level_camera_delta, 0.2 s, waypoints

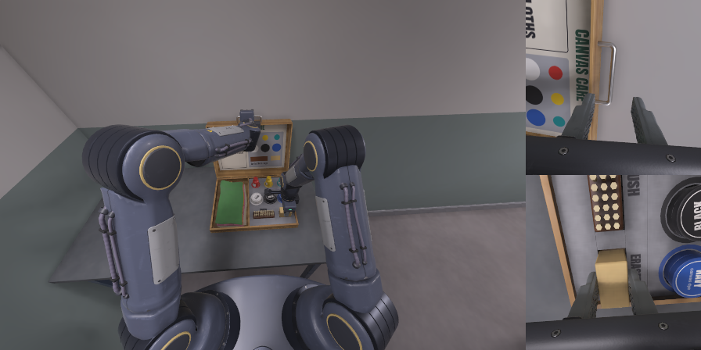R 105 722 411, 0 100 0, -7 0 100, 31. L -59 391 633, -5 34 94, -2 -94 34, 41. Base. Head -3 49. Camera 780, 0 75 66, 100 0 0

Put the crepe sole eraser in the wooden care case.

R500506500500500500497 L500500500 E501500
